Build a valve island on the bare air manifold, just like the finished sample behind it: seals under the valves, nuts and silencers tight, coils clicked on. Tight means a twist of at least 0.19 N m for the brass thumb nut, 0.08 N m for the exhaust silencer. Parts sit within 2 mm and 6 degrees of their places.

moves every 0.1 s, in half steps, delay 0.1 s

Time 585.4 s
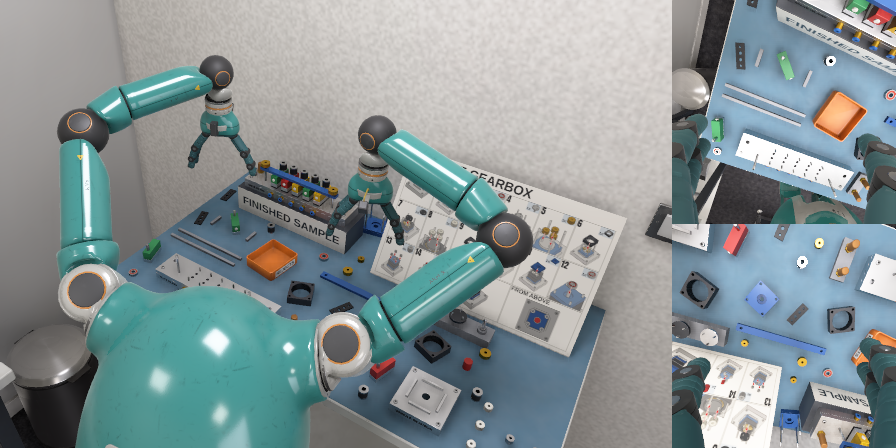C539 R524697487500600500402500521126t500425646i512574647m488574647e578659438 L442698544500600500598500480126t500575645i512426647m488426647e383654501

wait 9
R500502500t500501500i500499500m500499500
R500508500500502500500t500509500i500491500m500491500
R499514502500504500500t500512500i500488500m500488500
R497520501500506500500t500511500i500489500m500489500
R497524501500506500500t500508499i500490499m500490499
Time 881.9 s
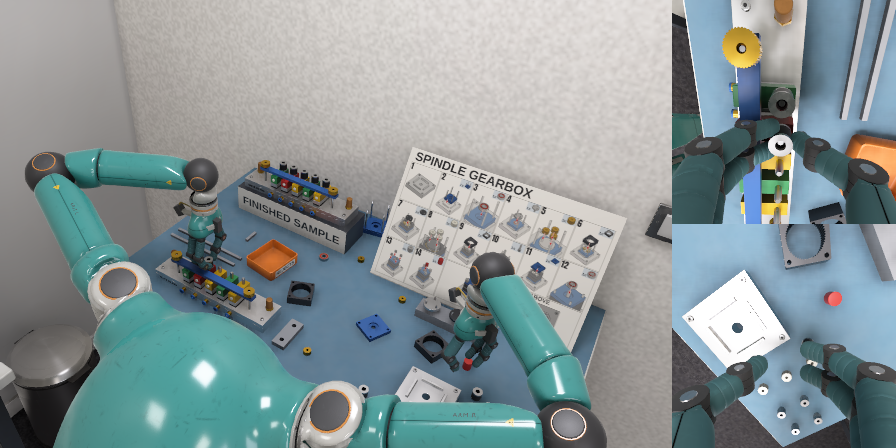C539 R574729430500600500588500548028t500477645i512522647m488522647e585676356 L437737504500600500552500585011t500515644i512487645m488485646e363678497

L500468500
L503436497t500504500i500495500m500496500
L513430488500502500500t500506501i500493501m500495501
L528446474500506500500
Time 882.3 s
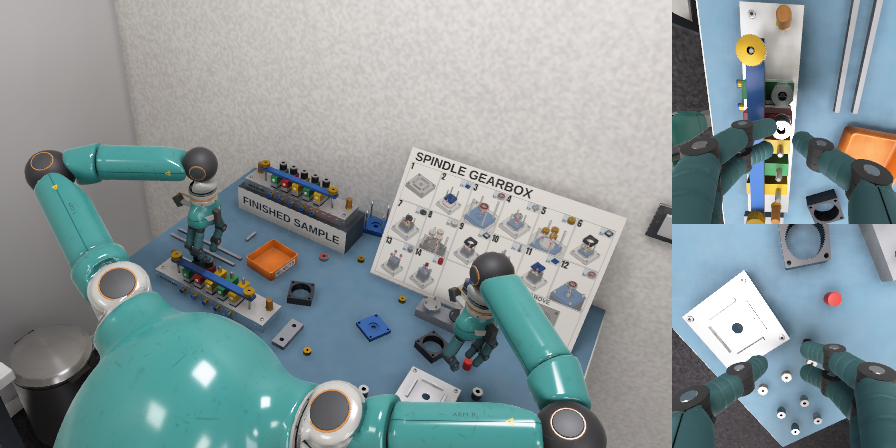C539 R574729431500600500588500548028t500477645i512522647m488522647e585676356 L438726503500600500553500585019t500518644i512483646m488482646e364676497

L553474454500512500500t500504501
L577496436500518500500e581474539
L591510422499520502500i500499500e603470544
L599512415500522500500e624472541
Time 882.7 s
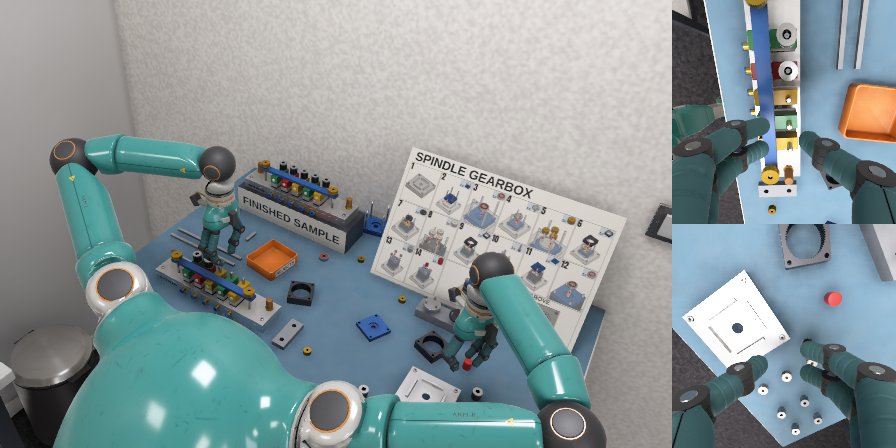C539 R574729431500600500588500548028t500477645i512522647m488522647e585676356 L453724490500600500562500578025t500522645i512479646m488479647e381670505

L601514414500524500500e636474533
L601516415498524499500e641478518
L602518412498522499500e649484506
L601520414500522500500e647490494
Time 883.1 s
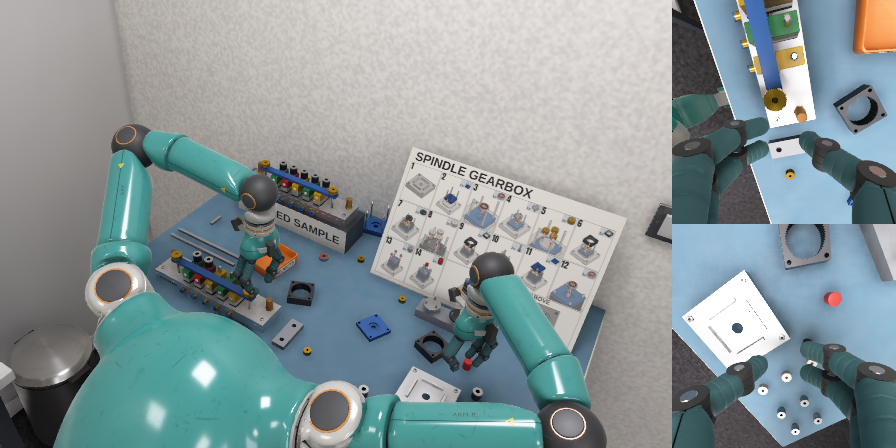C539 R574729431500600500588500548028t500477645i512522647m488522647e585676356 L473727474499600500574501568026t500522645i512479646m488479647e404666510

L601522414501524498500e644494480
L601524414499524497500e639500465
L601526415499522497500e632508456
L601526415500522500500e628512444
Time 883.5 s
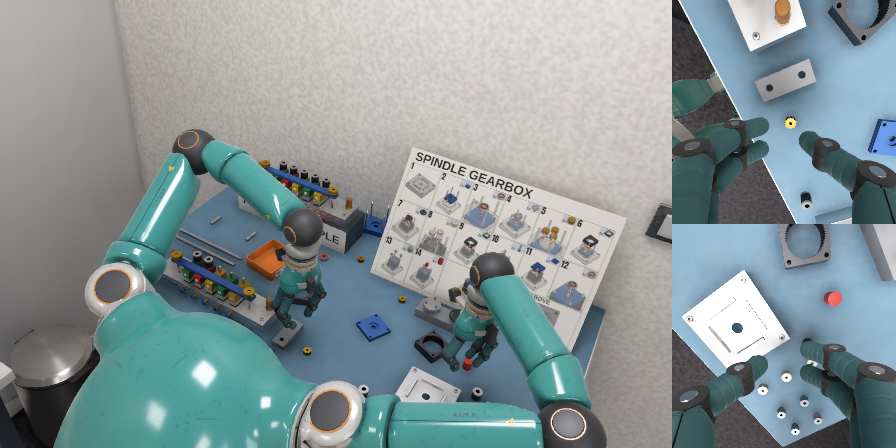C539 R574729431500600500588500548028t500477645i512522647m488522647e585676356 L497732453499600500585501552026t500522645i512479646m488479647e443665502

L601526414500522500500e619514434
L599526415499522497500
L591524422499522497500
L580526435499520497500
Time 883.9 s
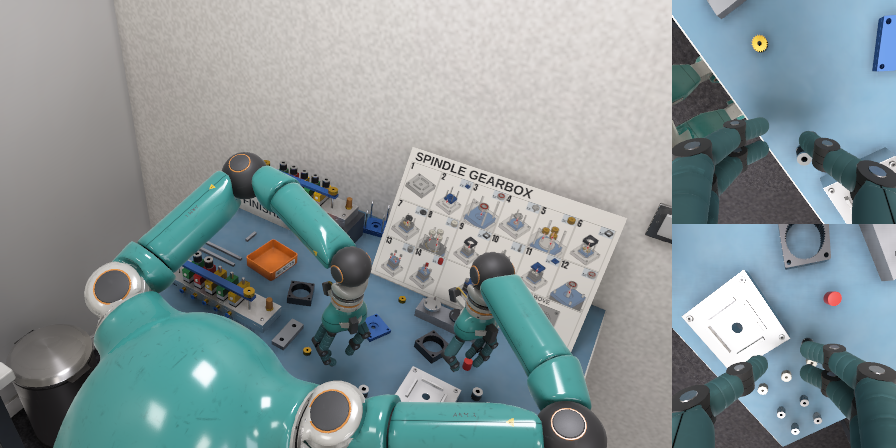C539 R574729431500600500588500548028t500477645i512522647m488522647e585676356 L518738434499600500593501537026t500522645i512479646m488479647e467669487

L554534457499512497500
L530540480501506498500
L513528494
hold
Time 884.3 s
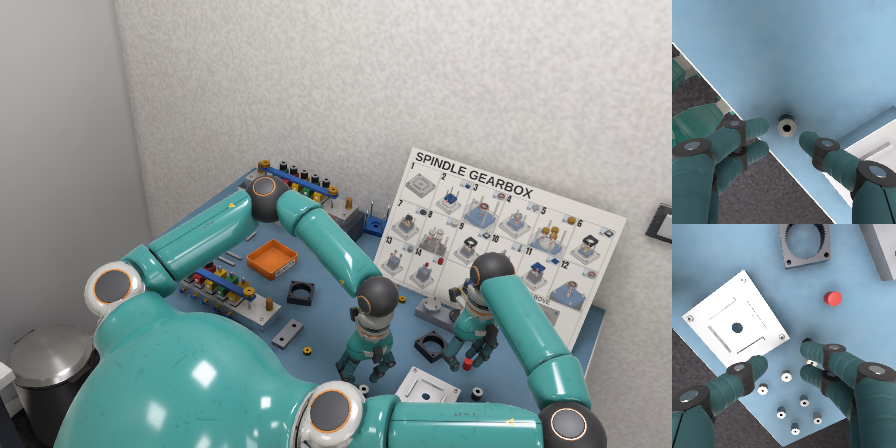C539 R574729431500600500588500548028t500477645i512522647m488522647e585676356 L526745428499600501595501531026t500522645i512479646m488479647e475674480

hold
hold
L503512503498500499500
L505526504499500497500
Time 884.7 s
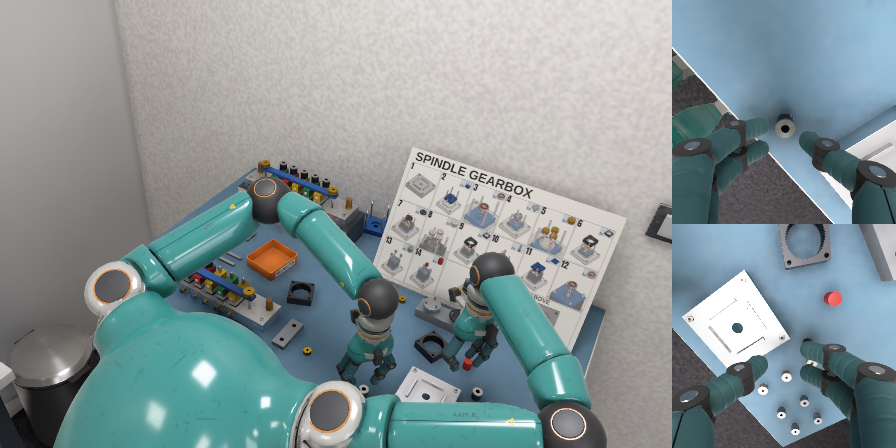C539 R574729431500600500588500548028t500477645i512522647m488522647e585676356 L526745428499600500595500532026t500522645i512479646m488479647e475674480

L503534503
L502530501
L500516500
L500506500
